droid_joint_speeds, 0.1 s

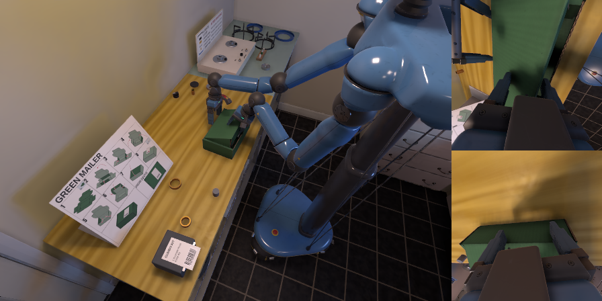R joints -12 41 49 11 -93 14, 633 -51 73, -8 18 -98, -3 -98 -17, 93. L joints -33 7 109 -13 -95 -61, 491 7 120, 41 0 -91, -91 2 -41, 64. Torso joints 828. Base. Camera 224 821 1003, 22 -58 -79, -92 -39 3

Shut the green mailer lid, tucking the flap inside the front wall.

[0.00, 0.00, -0.01, 0.00, 0.00, 0.00, 0.01, 0.01, -0.09, 0.01, 0.03, 0.16, 0.04, 0.31, 0.000, 0.000, 0.000, 0.00]
